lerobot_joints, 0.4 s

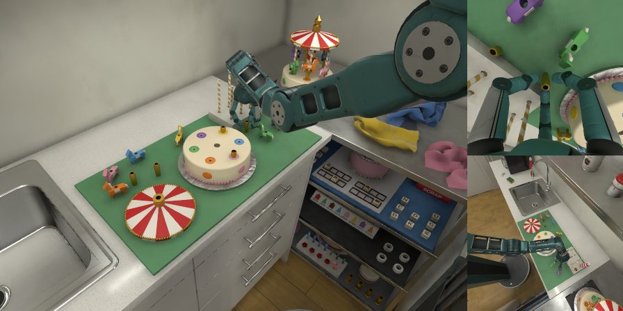R joints 20 42 52 -34 -71 -121, 586 -244 52, 0 0 -100, -27 96 0, 28, tips 0 -22 153, 19 11 152, -19 11 153. Torso joints 806. Base. Camera 30 408 654, 51 -55 -66, -71 -70 2
{"j1.pos": 19.8, "j2.pos": 42.1, "j3.pos": 51.9, "j4.pos": -33.5, "j5.pos": -71.4, "j6.pos": -121.2, "grip.pos": 19, "thumb_x.pos": 0.0, "thumb_y.pos": -22.3, "thumb_z.pos": 152.6, "index_x.pos": 19.3, "index_y.pos": 11.2, "index_z.pos": 152.2, "middle_x.pos": -19.1, "middle_y.pos": 11.0, "middle_z.pos": 152.8, "t1.pos": 805.7, "forward.pos": 0.0, "left.pos": 0.0, "turn_left.pos": 0.0}

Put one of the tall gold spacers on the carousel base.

{"j1.pos": 19.8, "j2.pos": 42.1, "j3.pos": 50.8, "j4.pos": -33.8, "j5.pos": -70.4, "j6.pos": -120.5, "grip.pos": 8, "thumb_x.pos": 0.0, "thumb_y.pos": -13.8, "thumb_z.pos": 152.6, "index_x.pos": 12.9, "index_y.pos": 7.8, "index_z.pos": 152.3, "middle_x.pos": -11.0, "middle_y.pos": 6.3, "middle_z.pos": 152.9, "t1.pos": 805.7, "forward.pos": 0.0, "left.pos": 0.0, "turn_left.pos": 0.0}
